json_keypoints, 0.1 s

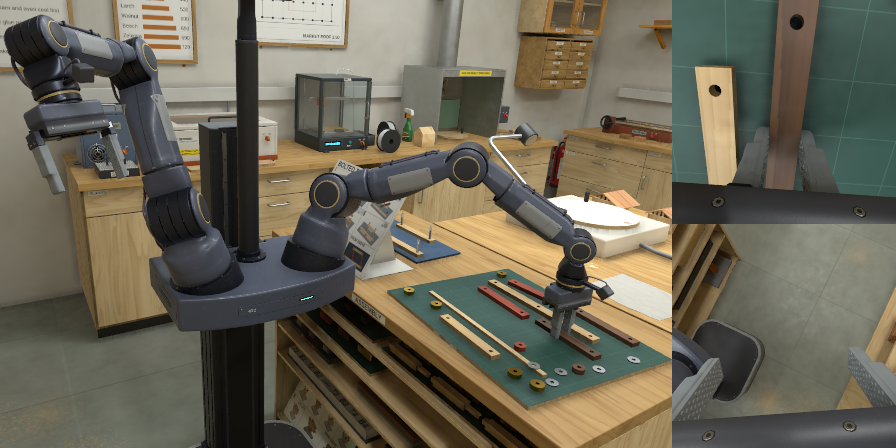R 256 -389 441, 35 20 -91, 50 -86 0, 110. L 502 585 23, 0 0 -100, -11 -99 0, 25. Base. Camera 1176 -497 675, -80 50 -33, 52 85 4
{"right": {"points": [213.4, -413.6, 550.2, 222.8, -333.0, 440.4, 288.3, -445.3, 440.6]}, "left": {"points": [502.3, 585.7, 143.4, 499.7, 563.2, 23.5, 504.5, 607.8, 23.4]}, "base": [0.0, 0.0, 0.000]}

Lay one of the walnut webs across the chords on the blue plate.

{"right": {"points": [213.5, -413.5, 550.2, 222.9, -332.9, 440.4, 288.4, -445.2, 440.7]}, "left": {"points": [502.4, 585.5, 150.3, 500.6, 569.0, 30.3, 504.1, 601.6, 30.3]}, "base": [0.1, 0.0, 0.000]}
